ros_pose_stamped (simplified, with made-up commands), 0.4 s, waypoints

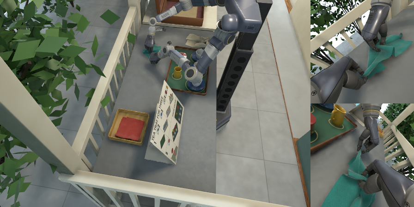R 575 -44 29, 0 0 -100, 4 100 0, 0, tips 15 40 123, 17 55 124, 7 45 63, -10 43 56, -22 42 51. L 526 79 31, 0 -15 -99, -98 21 -3, 0, tips 15 -39 124, 16 -54 125, 7 -45 63, -10 -43 56, -22 -42 51. Base. Camera 318 1334 1270, 9 -56 -82, -99 -16 0
right_pose: {position: {x: 0.5754, y: -0.0436, z: 0.0289}, orientation: {x: 0.022, y: 1.000, z: 0.000, w: 0.000}}
right_gripper: {position: 0.0000}
right_thumb: {thumb_x: 0.0153, thumb_y: 0.0397, thumb_z: 0.1226}
right_index: {index_x: 0.0169, index_y: 0.0549, index_z: 0.1241}
right_middle: {middle_x: 0.0067, middle_y: 0.0452, middle_z: 0.0629}
right_ring: {ring_x: -0.0099, ring_y: 0.0431, ring_z: 0.0562}
right_little: {little_x: -0.0218, little_y: 0.0421, little_z: 0.0511}
left_pose: {position: {x: 0.5262, y: 0.0785, z: 0.0311}, orientation: {x: 0.626, y: -0.776, z: 0.057, w: 0.045}}
left_gripper: {position: 0.0000}
left_thumb: {thumb_x: 0.0151, thumb_y: -0.0393, thumb_z: 0.1237}
left_index: {index_x: 0.0164, index_y: -0.0540, index_z: 0.1249}
left_middle: {middle_x: 0.0067, middle_y: -0.0449, middle_z: 0.0632}
left_ring: {ring_x: -0.0100, ring_y: -0.0431, ring_z: 0.0559}
left_little: {little_x: -0.0219, little_y: -0.0419, little_z: 0.0508}
base: {forward: 0.0000, left: 0.0000, turn_left: 0.000}

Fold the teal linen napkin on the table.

right_pose: {position: {x: 0.5752, y: -0.0447, z: 0.0287}, orientation: {x: 0.025, y: 1.000, z: 0.000, w: 0.001}}
right_gripper: {position: 0.0074}
right_thumb: {thumb_x: 0.0152, thumb_y: 0.0312, thumb_z: 0.1241}
right_index: {index_x: 0.0156, index_y: 0.0625, index_z: 0.1254}
right_middle: {middle_x: 0.0066, middle_y: 0.0439, middle_z: 0.0702}
right_ring: {ring_x: -0.0098, ring_y: 0.0407, ring_z: 0.0648}
right_little: {little_x: -0.0203, little_y: 0.0393, little_z: 0.0593}
left_pose: {position: {x: 0.5263, y: 0.0780, z: 0.0319}, orientation: {x: 0.623, y: -0.779, z: 0.057, w: 0.044}}
left_thumb: {thumb_x: 0.0162, thumb_y: -0.0480, thumb_z: 0.1207}
left_index: {index_x: 0.0174, index_y: -0.0459, index_z: 0.1218}
left_middle: {middle_x: 0.0067, middle_y: -0.0450, middle_z: 0.0631}
left_ring: {ring_x: -0.0098, ring_y: -0.0428, ring_z: 0.0559}
left_little: {little_x: -0.0216, little_y: -0.0419, little_z: 0.0507}
base: {forward: 0.0000, left: 0.0002, turn_left: 0.000}
